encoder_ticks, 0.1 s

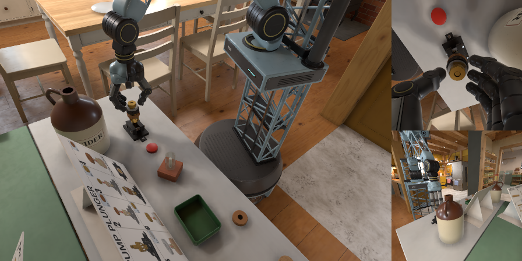R joints 5 33 18 114 -16 36 33, 649 99 162, 0 0 -100, 99 -16 0, 40, tips 0 -33 176, 30 31 178, 0 31 178, -30 31 178. Torso joints 487. Camera 710 849 767, -29 -63 -72, -94 34 7
2108,2418,2257,3340,1862,2462,2424,40,0,-33,176,30,31,178,0,31,178,-30,31,178,487

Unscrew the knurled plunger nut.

2044,2409,2178,3340,1933,2453,2653,40,0,-32,176,30,32,178,0,31,178,-30,32,178,487
